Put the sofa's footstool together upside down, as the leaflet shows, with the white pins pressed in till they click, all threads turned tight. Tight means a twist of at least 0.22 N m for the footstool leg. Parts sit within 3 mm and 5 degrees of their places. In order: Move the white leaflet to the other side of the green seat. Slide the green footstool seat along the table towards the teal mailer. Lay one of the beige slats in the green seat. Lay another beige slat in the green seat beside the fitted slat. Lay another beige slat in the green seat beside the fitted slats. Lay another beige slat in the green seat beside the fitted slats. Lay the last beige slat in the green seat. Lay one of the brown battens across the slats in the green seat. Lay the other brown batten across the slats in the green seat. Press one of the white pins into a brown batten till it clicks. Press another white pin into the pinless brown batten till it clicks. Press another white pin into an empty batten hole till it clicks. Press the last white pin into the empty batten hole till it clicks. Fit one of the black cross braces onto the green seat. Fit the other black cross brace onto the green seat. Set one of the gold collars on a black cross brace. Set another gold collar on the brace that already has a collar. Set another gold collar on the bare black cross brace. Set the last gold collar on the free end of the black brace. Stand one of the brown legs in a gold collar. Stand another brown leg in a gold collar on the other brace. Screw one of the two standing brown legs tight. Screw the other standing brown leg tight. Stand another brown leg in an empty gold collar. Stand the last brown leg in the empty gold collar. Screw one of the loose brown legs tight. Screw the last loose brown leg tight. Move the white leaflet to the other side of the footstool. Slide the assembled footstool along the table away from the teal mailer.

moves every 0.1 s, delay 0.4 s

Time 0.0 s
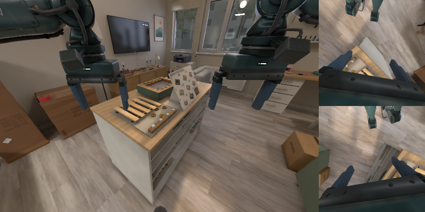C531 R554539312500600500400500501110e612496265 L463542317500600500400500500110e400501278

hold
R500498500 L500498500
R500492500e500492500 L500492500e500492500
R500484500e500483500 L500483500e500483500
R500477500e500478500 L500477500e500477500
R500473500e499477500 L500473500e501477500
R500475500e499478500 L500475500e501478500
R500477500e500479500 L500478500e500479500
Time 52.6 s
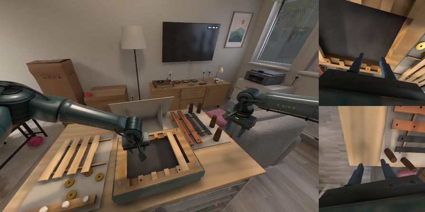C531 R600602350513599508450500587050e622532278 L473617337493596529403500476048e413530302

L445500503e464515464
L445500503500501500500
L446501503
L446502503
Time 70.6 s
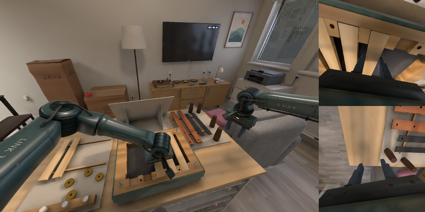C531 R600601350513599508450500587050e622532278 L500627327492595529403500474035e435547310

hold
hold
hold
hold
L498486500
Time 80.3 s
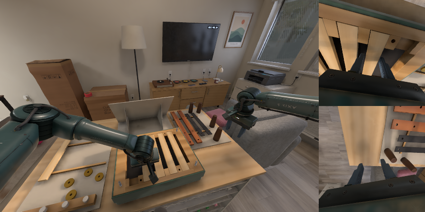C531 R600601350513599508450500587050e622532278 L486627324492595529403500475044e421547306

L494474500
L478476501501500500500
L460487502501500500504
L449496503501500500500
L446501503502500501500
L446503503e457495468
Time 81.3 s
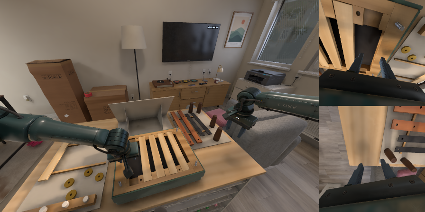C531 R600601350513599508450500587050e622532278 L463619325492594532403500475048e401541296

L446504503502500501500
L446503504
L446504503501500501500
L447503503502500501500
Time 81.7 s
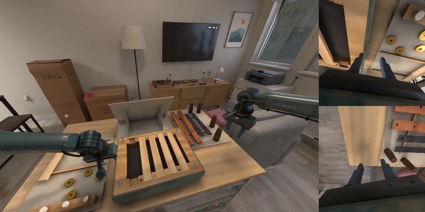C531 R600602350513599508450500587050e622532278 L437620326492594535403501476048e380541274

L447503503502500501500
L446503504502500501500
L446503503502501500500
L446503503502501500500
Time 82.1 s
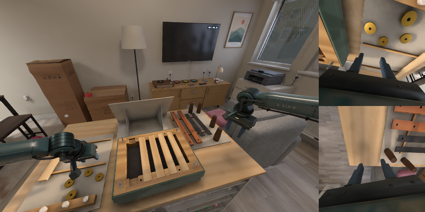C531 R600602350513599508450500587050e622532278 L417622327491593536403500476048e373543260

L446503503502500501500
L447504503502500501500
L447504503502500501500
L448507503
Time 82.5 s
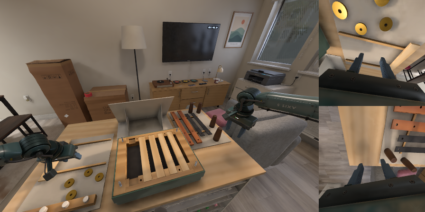C531 R600601350513599508450500587050e622532278 L391623328492592539403501477048e369545242

L453511503501500501500
L469517502
L486521500
L496515500
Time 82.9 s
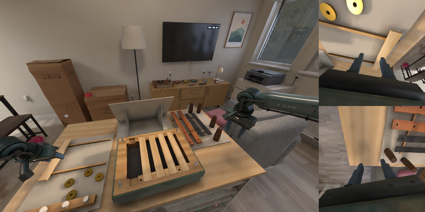C531 R600601350513599508450500587050e622532278 L372625329491591541403500477048e369546238

L500506500501500500500
L500500500
hold
hold
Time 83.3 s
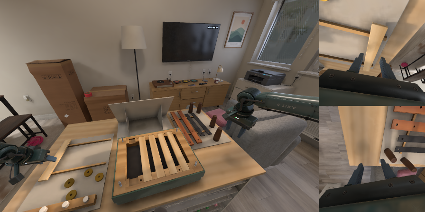C531 R600601350513599508450500587050e622532278 L360632329490590542403500477048e369546240

hold
L501509500
L502518500499500501500
L502521500
L501516500
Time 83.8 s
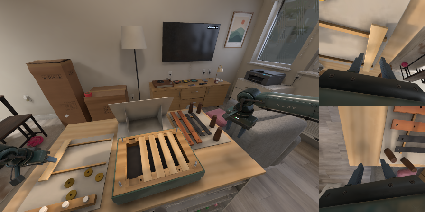C531 R600602350513599508450500587050e622532278 L360632329490590543403500477048e369546241

L500509499
hold
L500500500
L500499500500500500460
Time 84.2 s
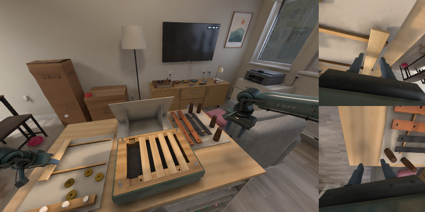C531 R600602350513599508450500587050e622532278 L361638330490590542403499477048e369547244

L500499500500500500460
L500500500500500500460
L500500500500500500463
hold
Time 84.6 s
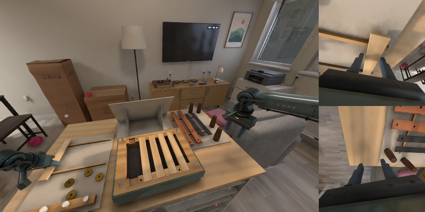C531 R600602350513599508450500587050e622532278 L361640329490590542403499477048e369547245

hold
hold
hold
L502486500
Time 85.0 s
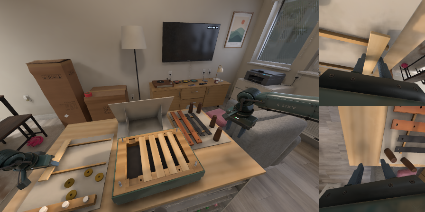C531 R600602350513599508450500587050e622532278 L361640329490590542403499477035e370547245

L507473500
L523469499
L540476497
L550482496
L553486495
L554488495
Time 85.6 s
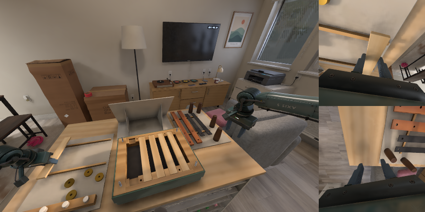C531 R600601350513599508450500587050e622532278 L363633329489590542403499477035e369547242

L554489495500500499500
L554489495
L554489495
L554488495500499500500e504497529
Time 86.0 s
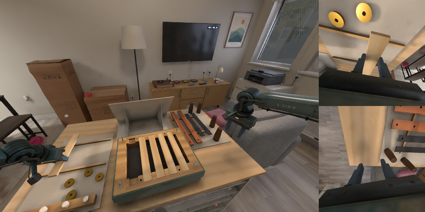C531 R600601350513599508450500587050e622532278 L387625327489590542403499477035e369546240

L554488495e506495534
L554488496e510495538
L554489495e514496541
L554488495e518496545
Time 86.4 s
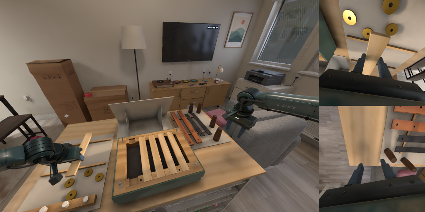C531 R600601350513599508450500587050e622532278 L407621326489590542403499477035e369546245

L554488495e523496547
L554488495e530497549
L554489495e535496549
L554490495e539495547
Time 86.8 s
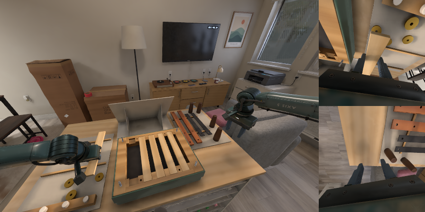C531 R600601350513599508450500587050e622532278 L433615324489590542403499476035e376544266

L553493496500499499500
L546508496
L538524497
L522531498
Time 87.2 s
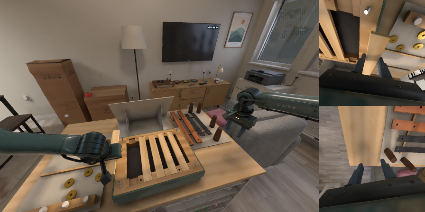C531 R600601350513599508450500587050e622532278 L453611322489590542403499476035e386543282

L509528499
L501517499
hold
hold
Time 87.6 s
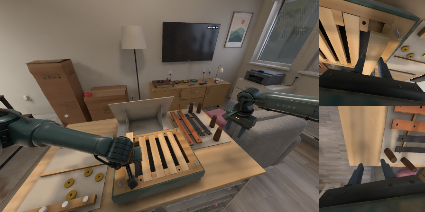C531 R600601350513599508450500587050e622532278 L472618320489590542403500475035e406547299

hold
hold
L500502500500500501500
L501504500500499501500
L501506500500499501500
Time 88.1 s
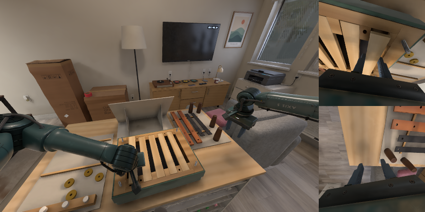C531 R600601350513599508450500587050e622532278 L472622320489590542403500475035e406550299

L500507500
L500507499
L500507499
L500505500
hold
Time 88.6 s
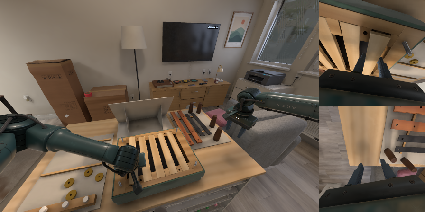C531 R600601350513599508450500587050e622532278 L472624320488590542403499474035e408551300

hold
L500500500500500500510
L500500500500500500509
hold
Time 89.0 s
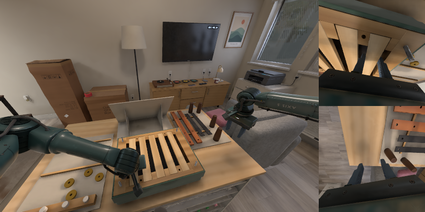C531 R600601350513599508450500587050e622532278 L472626320488590542403499474035e408553300

hold
hold
hold
L499487501
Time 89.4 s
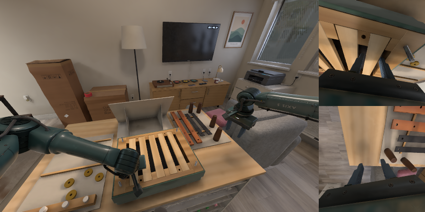C531 R600601350513599508450500587050e622532278 L472626320488590542403499474044e408553300

L496474502500499500500
L484470508498494499500
L470473514497489498506
L460477519496486497500
L457482520495485496500
L456484520495485496500
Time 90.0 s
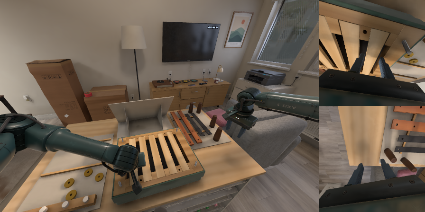C531 R600601350513599508450500587050e622532278 L471619321487590542404499473044e404548298

L455485521496485496500
L455485521496484497500
L456485521495484497500e485490482
L456484520495484497500
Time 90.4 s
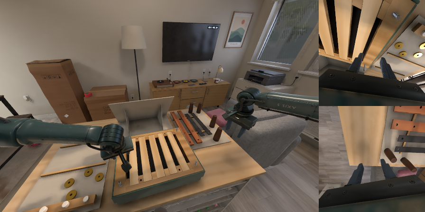C531 R600601350513599508450500587050e622532278 L454610328485593532411501454050e391543288

L456484520496485496500
L456484520496485496500
L456485521495485497500
L458488521495485497500
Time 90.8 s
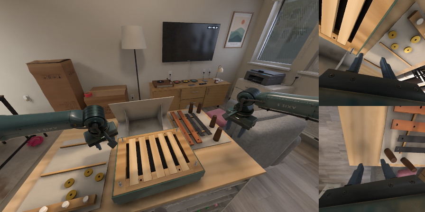C531 R600601350513599508450500587050e622532278 L435604337483596522424502435050e384539280

L461494519496486497500
L473506512498490498500
L487516506499495499500
L497514502
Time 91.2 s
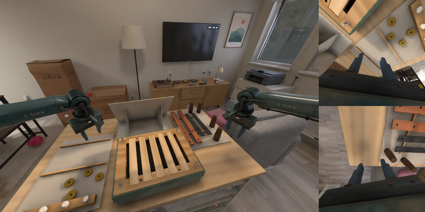C531 R600601350513599508450500587050e622532278 L416597345485598512441501420050e383538277

hold
hold
hold
hold
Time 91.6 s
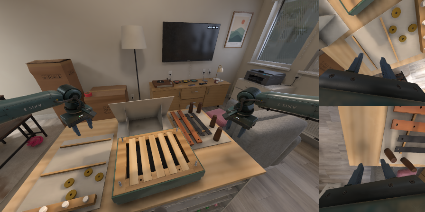C531 R600601350513599508450500587050e622532278 L407599350487599507451500413050e383540278

B500497505
B500492513
B500485522
B500479530
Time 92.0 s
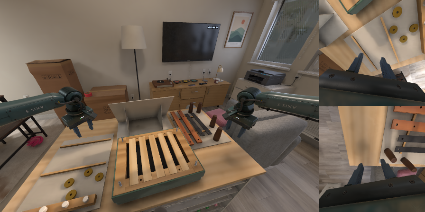C531 R600601350513599508450500587050e622532278 L407601350487599507451500413050e383540278

B501475538
L500500500 B501471545
B501467550
B501465554
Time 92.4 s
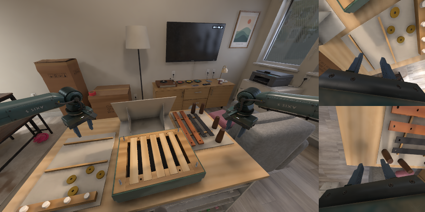C531 R600601350513599508450500587050e622532278 L407601350487599507451500413050e383540278

B502464556
B502464556
B501464555
B501466552
